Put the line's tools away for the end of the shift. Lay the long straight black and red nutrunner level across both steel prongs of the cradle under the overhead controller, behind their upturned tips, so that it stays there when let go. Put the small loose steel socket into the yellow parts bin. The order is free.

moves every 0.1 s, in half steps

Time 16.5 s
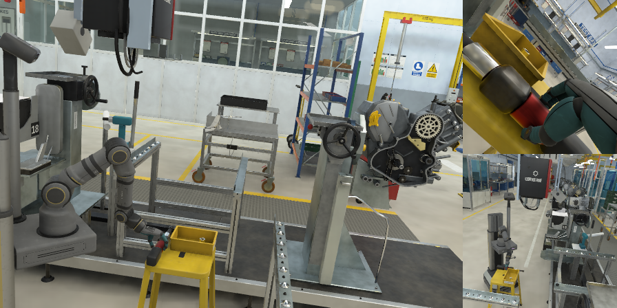C514 R447707631532595497594468492034t513514605i516561605m504561605e403596608

R500472500e499474496
R500452500e497456497
R500436500t502537486i501476492m500488496e491438496
R498424501e484428494
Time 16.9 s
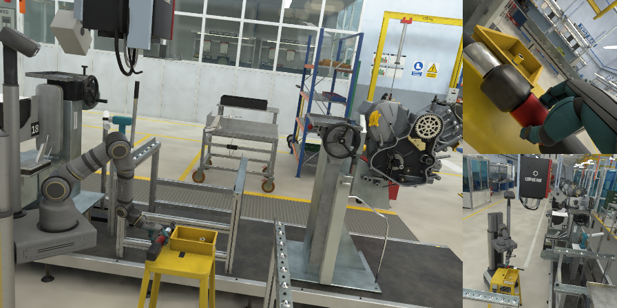C514 R447699631532595497594467492034t514514605i517561605m503561605e403591607

R498428501e486432496
R498436501e491438498
R498442499e496444499
R498444499e498446499
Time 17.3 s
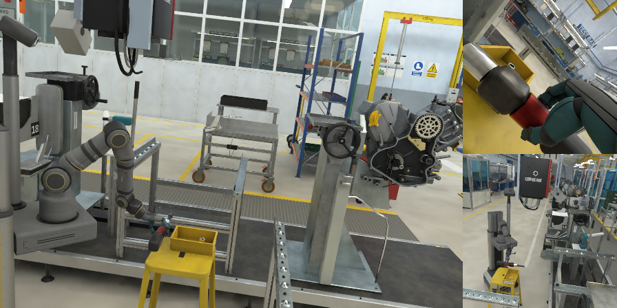C514 R447689631532595497594467492034t512514605i519560605m503561605e402580607

R498444499e498444499
R500446500e500448500
R500456500e505456503
Re509478502
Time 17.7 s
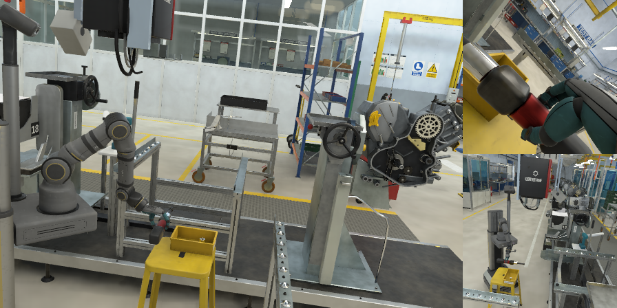C514 R447681631532595497594467492034t512514605i519560605m503561605e402572607

hold
hold
hold
hold
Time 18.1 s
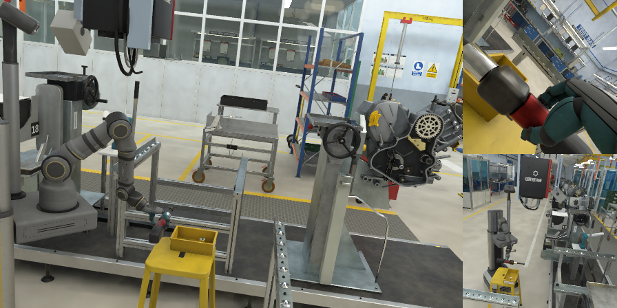C514 R447681631533594497594467492034t512514605i519560605m503561605e403571607

hold
R501472510501500496500
R505450524501500487500
R509422539498500478500
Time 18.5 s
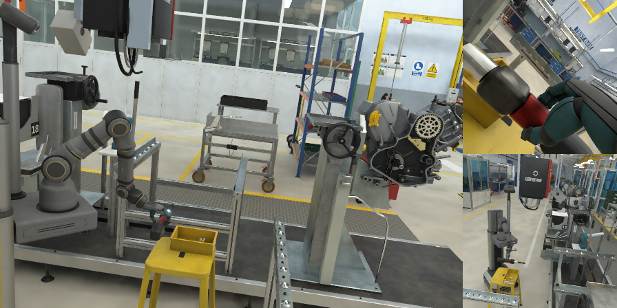C514 R448677634536593497593463492034t512514605i519560605m503561605e402570608

R512404551498500471500
R514388558497500468500
R516378564498500463500
R516374566498500461500
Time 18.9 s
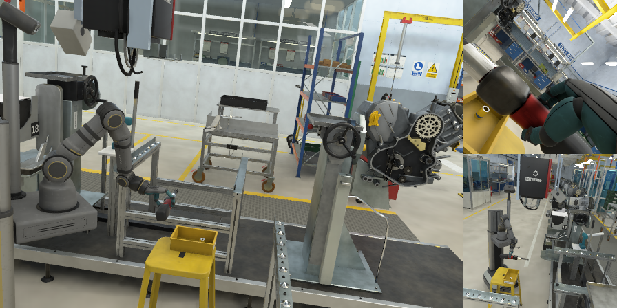C514 R451658644554584496584446493034t512514605i519560605m503561605e394564611

R516374566498500461500
R514374565496500462500e472484510
R511372563497500459500e474488511
R509372562497500459500t506538486i498478492m501488496
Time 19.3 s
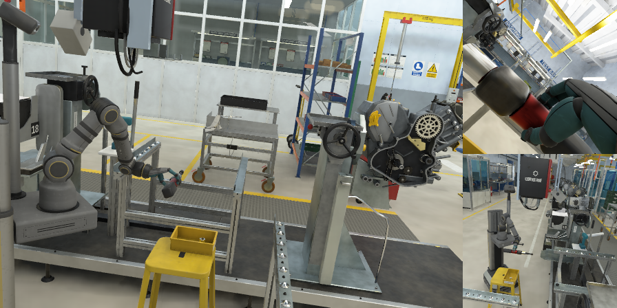C514 R455637655572569494569428494034t511513605i519559605m503560605e388560613

R506372560497500459500
R503370557496500457500
R500370554496500455500
R497368551498498455500
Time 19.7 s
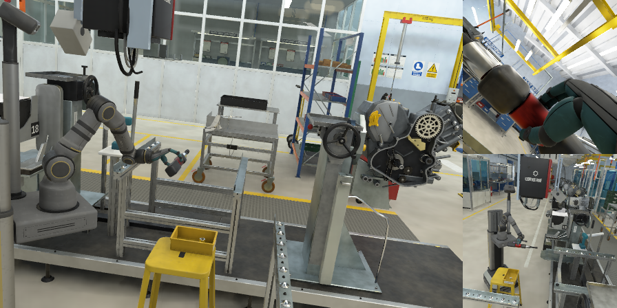C514 R456618664585552493551414495034t514512605i517559605m504559605e384559615

R493368548498498455500
R490368544497498453500
R489368543497500453500t503539486i499480493m500491497
R490368540497500453500
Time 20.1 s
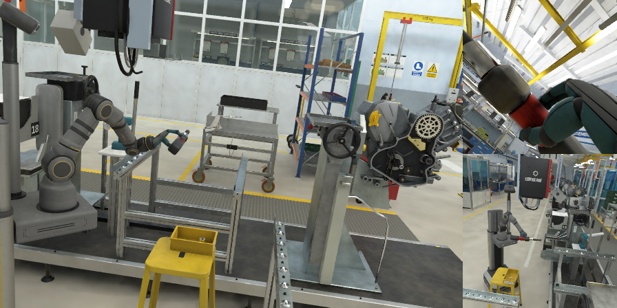C514 R455592673597523493523403497034t514512605i517558605m504558605e381558617

R490366540497500453500
R493366535495500454500
R493364535495500452500
R496364532495498454500
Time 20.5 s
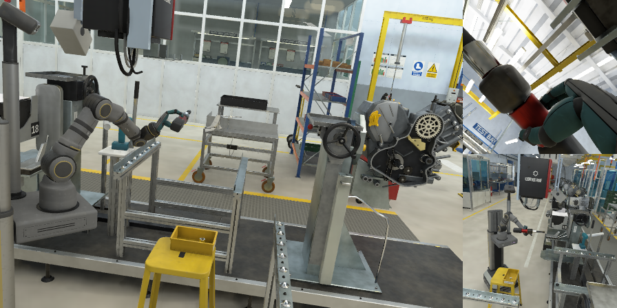C514 R453569680600495492495400500034t514512605i516558605m504558605e379558619

R498364532497498453500
R500364529497498453500t502539486i501480493
R501364527497500453500
R503366524496500455500
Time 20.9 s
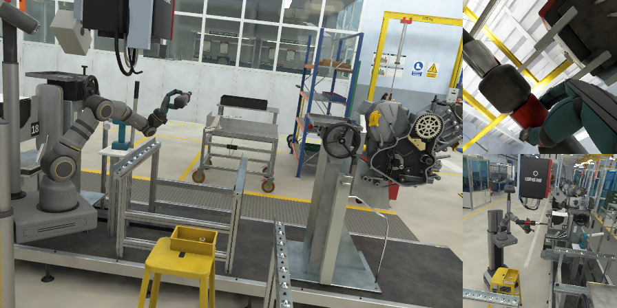C514 R453548685596471492471404501034t514512605i517558605m504558605e380559621

R504372522496498457500
R505390517496498464500
R506412513496498470500
R504446507
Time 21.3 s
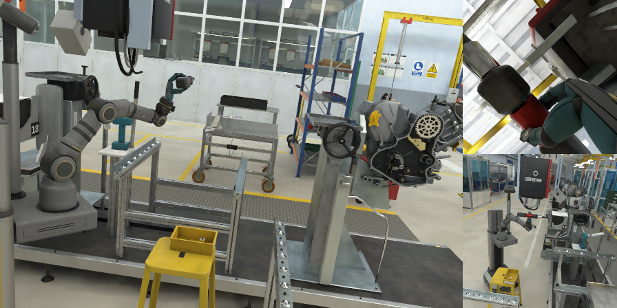C514 R453527689586449494449414503034t513512604i517558605m504558605e382562624

R502472501
R501490498499500498500
hold
hold
R501468498
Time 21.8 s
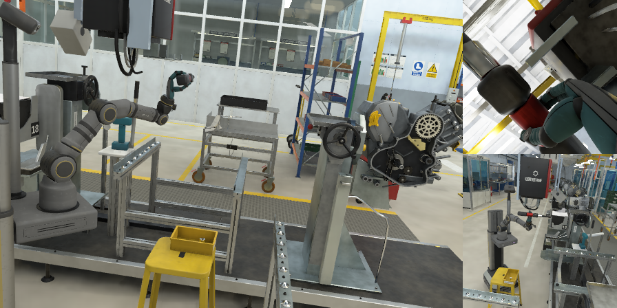C514 R454525690585447494447415503033t513512604i517558605m504558605e383563625

R501438498500502500500
R501404498
R501386498500504500500
R502374499500504500500
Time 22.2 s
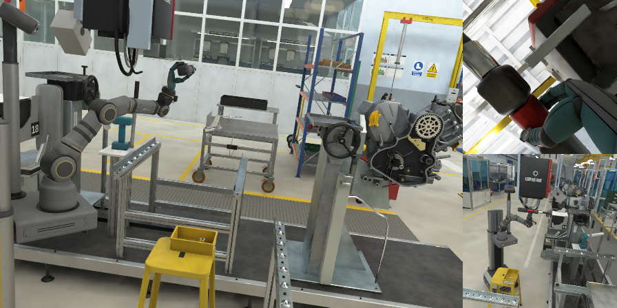C514 R454513690585447493447415504033t512512604i517558605m504558605e383563625

R500372500500504500500
R494386500499504498500
R485406500499502496500
R467438501500502492500
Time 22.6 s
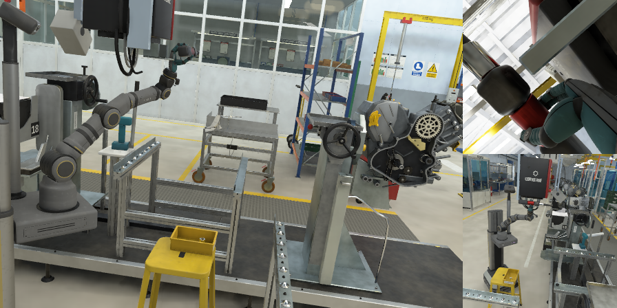C514 R453494690584447490447415505033t512512604i517558605m504558605e385569631

R452466501499500488500
R444488501499500488500
R446496499499500490500
R450506499
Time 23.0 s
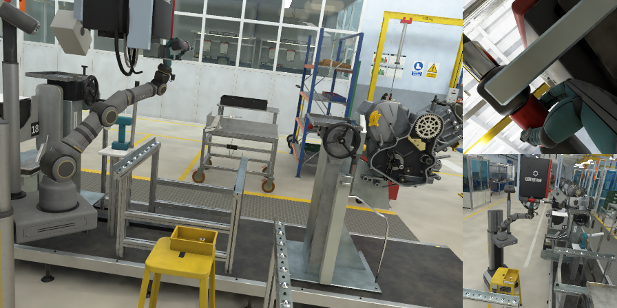C514 R445490691580441490442419506033t512512604i517558605m504558605e381565629

R452510499501500496500
R454512500499500496500
R456508500
R470508498501500502500
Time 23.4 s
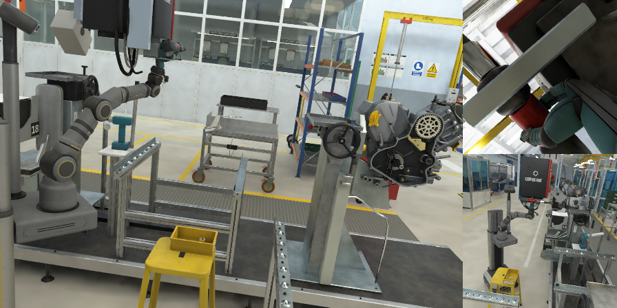C514 R437493692579440491440420507033t512512604i517558605m504558605e377560625

R482510497502500508500
R493510496501500512500
R497510497501500512500
R499510496501500512500
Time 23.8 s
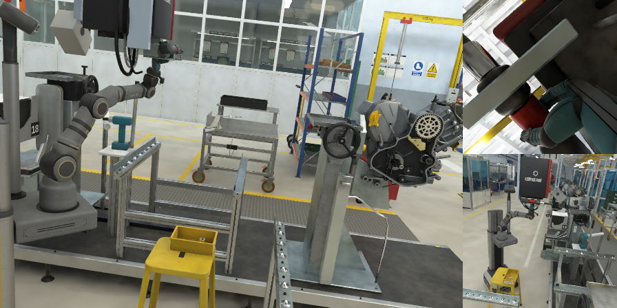C514 R434496692582444491444417506033t512512604i517558605m504558605e374558623

R499508496501500512500
R501508496502500514500
R501506496501500512500
R501502496
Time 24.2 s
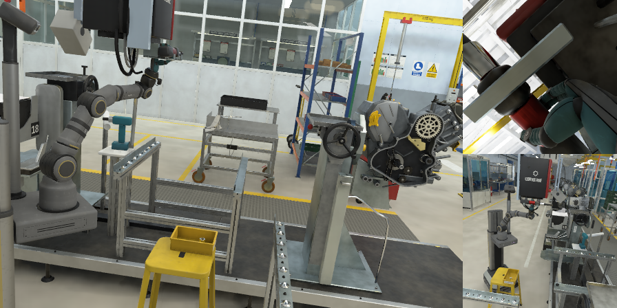C514 R434498692586450490451413506033t512512604i517558605m504558605e373557622

hold
R501498498501500502500
hold
hold
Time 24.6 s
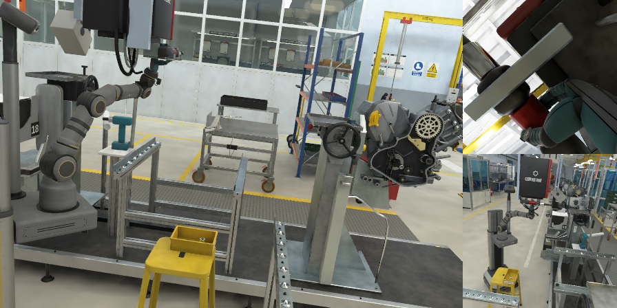C514 R434499692587452490452412505034t512512604i517558605m504559605e372557622

R499502498t502530492i500485496m500493498
Rt500511499i500495499m500498500
Rt500499500i500500499m500500499
Rt500498500i500501500m500501500
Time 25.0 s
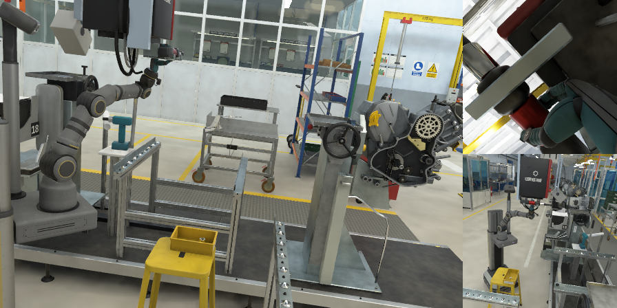C514 R434499692587452490452412505036t512511605i517560605m504560606e372556622

Rt500499500i500501500
Rt500501500i500502500m500503500
Rt500500499i500505500m500506500
Rt500497500i500511500m500511500
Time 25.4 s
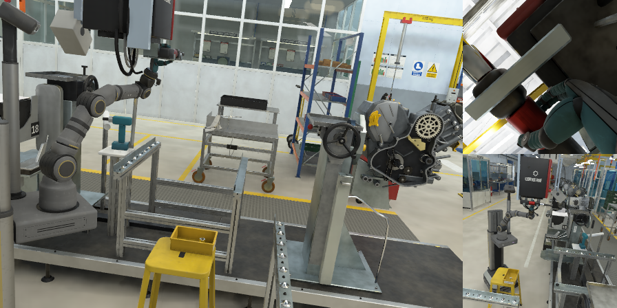C514 R434499692587452490452412505044t512505604i517562605m504563605e372556622

Rt501492500i500516500m500515500
Rt501487500i500518500m499518500
Ri500512501m499515500
Rt500494500i500508500
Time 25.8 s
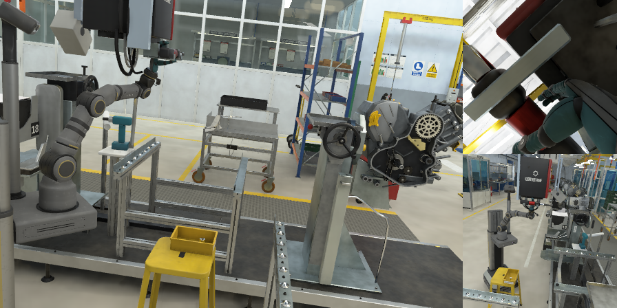C514 R433499692587452490452412505076t513493604i517582606m504582606e372556622

Rt500499500i500504500
hold
hold
Rt500501500
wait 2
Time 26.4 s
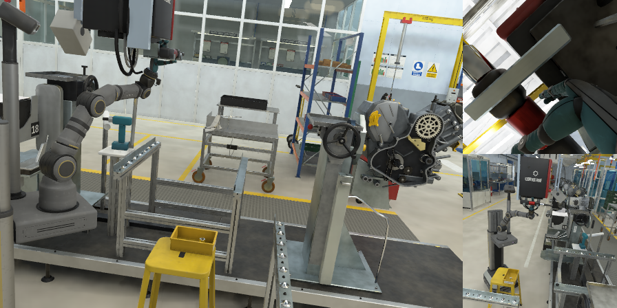C514 R434499692587452490452412505080t513493604i517586605m503585606e372557622

R499500498499500498500
R496510499500500494500
R487524499499500490500
R484536500498500486500
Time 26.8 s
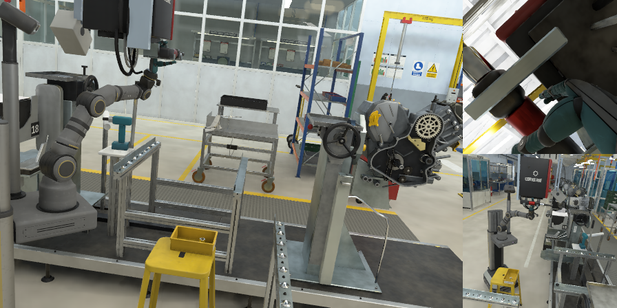C514 R433501692586449490450414505080t513493604i517586605m503585606e372556622

R480542502498500484500
R484546500498500484500e508502498
R490552501499500488500e510502499
R504564499501500496500
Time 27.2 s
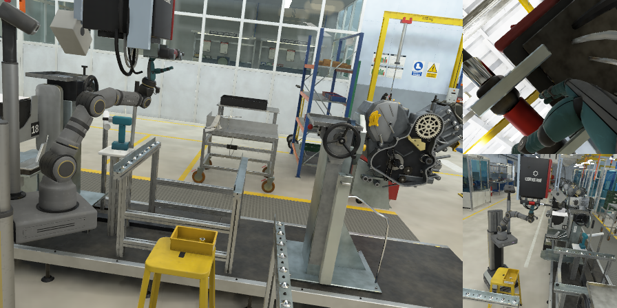C514 R429508692581442491442419507080t513493604i517585605m503585606e373556621

R518576497501500504500
R530590496501500512500
R538598494502500516500
R538592494503502518500
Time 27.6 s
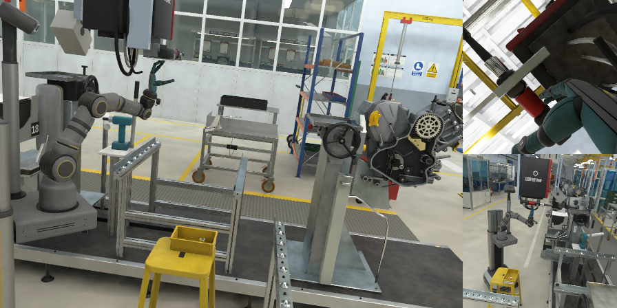C514 R433523692583445491446416506080t513493604i517585605m503585606e375557622

R534580495502502516500
R522550496
R512524497502500506500
hold
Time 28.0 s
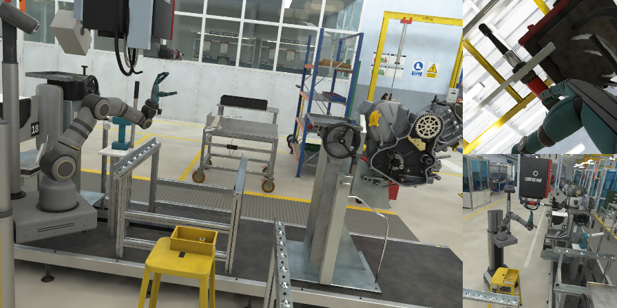C514 R437534691587451490452413506080t513493604i517585605m503585606e377559623

hold
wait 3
R504500499
hold
hold
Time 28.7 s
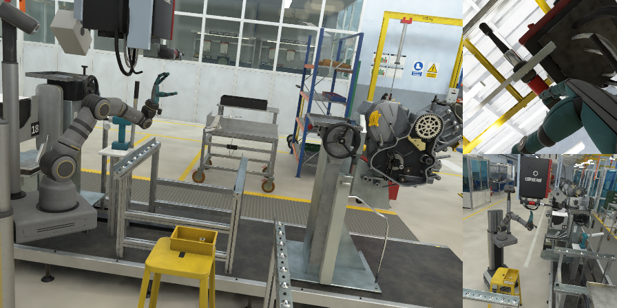C514 R438534691587452490452412505080t513493604i517585605m503585606e377559623

R501500498
hold
hold
hold
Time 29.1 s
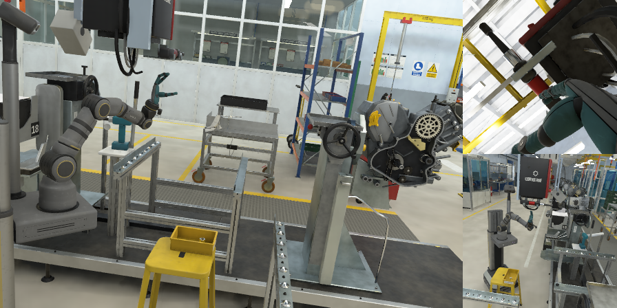C514 R437534691587452490452412505080t513493604i517585605m503585606e377559623

hold
hold
hold
hold
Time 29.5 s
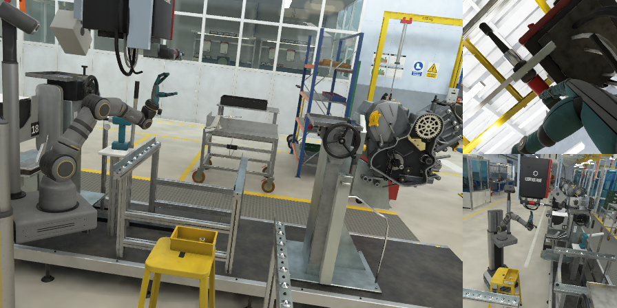C514 R437534691587452490452412505080t513493604i517585605m503585606e377559623

done
